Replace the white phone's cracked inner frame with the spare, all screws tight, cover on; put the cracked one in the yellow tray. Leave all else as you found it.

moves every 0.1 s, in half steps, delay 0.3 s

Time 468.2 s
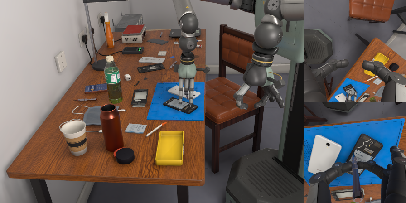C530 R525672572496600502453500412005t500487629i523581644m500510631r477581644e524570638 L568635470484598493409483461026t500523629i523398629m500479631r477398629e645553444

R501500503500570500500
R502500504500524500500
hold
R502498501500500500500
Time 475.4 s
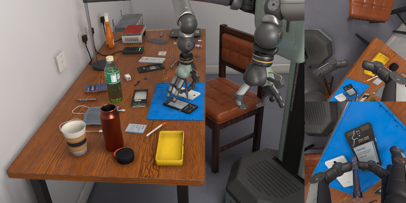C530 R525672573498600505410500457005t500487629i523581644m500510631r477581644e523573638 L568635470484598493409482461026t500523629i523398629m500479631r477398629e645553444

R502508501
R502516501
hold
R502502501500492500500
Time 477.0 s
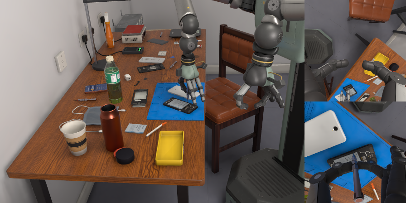C530 R526674572497600496578500437005t500487629i523581644m500510631r477581644e525566639 L568635470484598493409483461026t500523629i523398629m500479631r477398629e645553444

R503502507500380500500
R501502505498380499500e505484496
R501502505498378499500
R501502505498380499500e500500493
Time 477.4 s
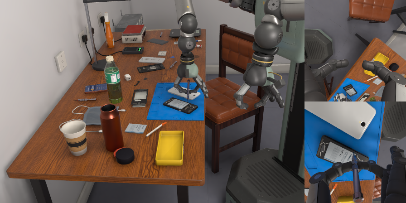C530 R527674573501600496598500521005t500487629i523581644m500510631r477581644e526563639 L568635470484598493409482461026t500523629i523398629m500479631r477398629e645553444

R499502506498382499500e497508493
R497502505498380499500e494516499
R498502503500378500500e490526497
R498502503500380500500
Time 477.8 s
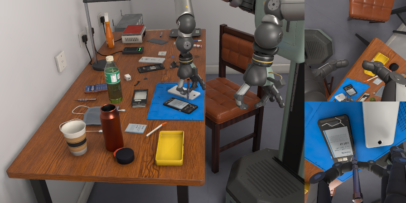C530 R527674574505600498545500589005t500487629i523581644m500510631r477581644e527561638 L568635470484598493409482461026t500523629i523398629m500479631r477398629e645553444

R499502502498380499500e498502485
R497502501498380499500e498504485
R497502501500378500500
R498502499500378500500
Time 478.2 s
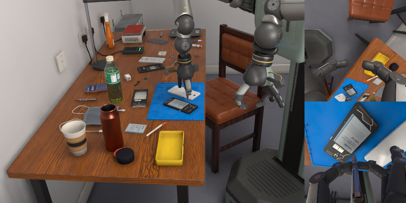C530 R526674574505600502470500595005t500487629i523581644m500510631r477581644e526563637 L568635470484598493409482461026t500523629i523398629m500479631r477398629e645553444

R498502499498378499500
R498500499498388499500
R500502500500430500500
R502502501500474500500
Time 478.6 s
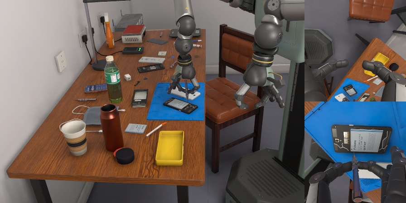C530 R525674574502600505407500536005t500487629i523581644m500510631r477581644e526560632 L568635470484598493409482461026t500523629i523398629m500479631r477398629e645553444

hold
hold
R501492503
R501486503499508502500
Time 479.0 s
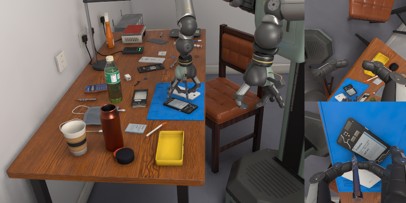C530 R525674573500600505400500505005t500487629i523581644m500510631r477581644e527559631 L568635470484598493409482461026t500523629i523398629m500479631r477398629e645553444

R501488503499548502500
R504494505500592500500e495514513
R504498505500614500500
R504498505500620500500
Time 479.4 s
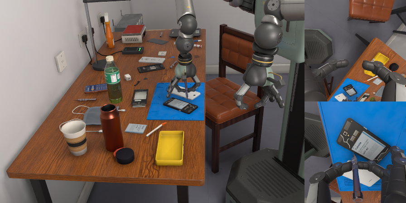C530 R525672574500600505402499520005t500487629i523581644m500510631r477581644e527559633 L568635470484598493409483461026t500523629i523398629m500479631r477398629e645553444

R505500503500618500500e494524522
R505498503500618500500
R506498501500618500500
R507498500500618500500
